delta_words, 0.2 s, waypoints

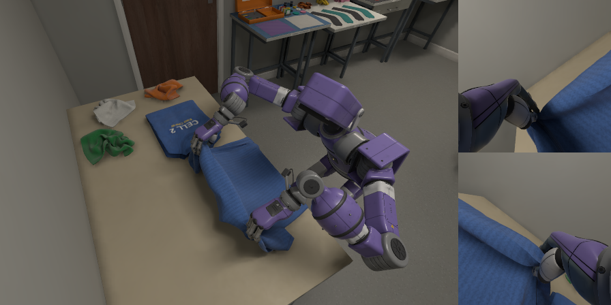R -89 750 706, -21 97 -14, -80 -26 -54, 1, tips 10 46 121, 18 60 126, 4 64 127, -13 55 120. L 92 744 375, -23 97 -12, 85 26 46, 0, tips 11 -49 121, 19 -58 125, 3 -57 126, -12 -51 122. Base. Camera 1697, 1 73 69, 100 -2 0

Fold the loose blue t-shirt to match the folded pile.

R left 1 near 3 tipaway 0 close 1t509527485i502475489m500484493r501499500 L left 5 near 4t509474484i501522490m502512494r500500500 B500500500
